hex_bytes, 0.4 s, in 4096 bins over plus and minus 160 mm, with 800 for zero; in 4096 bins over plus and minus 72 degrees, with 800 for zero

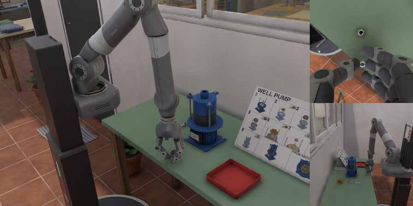R 2 842 1137, -1 100 0, 99 1 -17, 9, tips 0 -15 175, 30 9 176, 0 17 178, -30 12 177. Camera 891, -4 45 89, 100 8 0

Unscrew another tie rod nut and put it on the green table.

7FC7F9905809801848FFF800800800800800800800800800800800800
